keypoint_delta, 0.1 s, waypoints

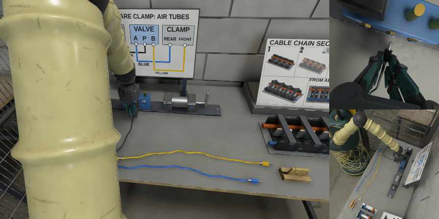R -162 589 588, 0 100 1, 99 0 -12, 14. Camera 651, -2 70 71, 100 3 0

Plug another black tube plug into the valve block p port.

R494501506507501500494501501
